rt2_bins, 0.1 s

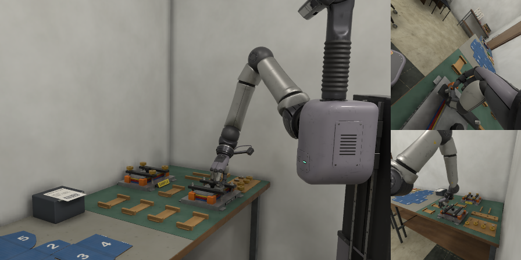R 295 -305 920, 0 0 -100, 57 82 0, 4, tips 15 26 90, 16 49 91, 5 38 54, -8 36 48. Base. Camera 487 902 1307, -8 -99 -15, -100 8 2

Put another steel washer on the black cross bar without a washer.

0 129 128 126 128 128 128 255 128 128 128 128 128 128 128 128 128 128 128 128 128 128 128
